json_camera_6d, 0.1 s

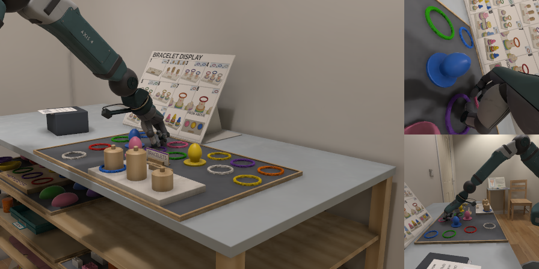R -117 38 1268, 33 94 12, 29 -22 93, 5, tips 17 32 106, 18 62 108, 6 44 74. Base. Camera 1135, 0 -97 -23
{"arm": {"position": [-0.117, 0.038, 1.268], "rotation": [-0.901, 0.272, 0.339, 0.287, -0.215, 0.933], "gripper": 0.005, "thumb": [0.017, 0.032, 0.106], "index": [0.018, 0.062, 0.108], "middle": [0.006, 0.044, 0.074]}, "base": [0.000, 0.000, 0.000]}

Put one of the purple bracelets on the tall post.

{"arm": {"position": [-0.118, 0.043, 1.269], "rotation": [-0.901, 0.271, 0.339, 0.286, -0.217, 0.933], "gripper": 0.006, "thumb": [0.017, 0.032, 0.106], "index": [0.018, 0.062, 0.108], "middle": [0.006, 0.043, 0.074]}, "base": [0.000, 0.000, 0.000]}
